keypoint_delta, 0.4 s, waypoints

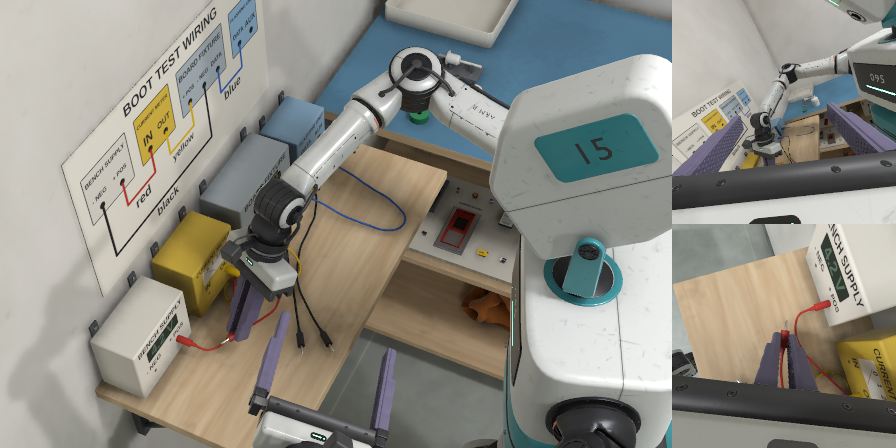R -183 1361 955, -31 92 -25, -63 1 78, 12. L -16 1025 697, 17 7 98, 93 32 -19, 128. Camera 1427, -1 75 66, 100 1 0

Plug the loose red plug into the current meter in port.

R507493512467500543497500533 L500500500500500500499500500
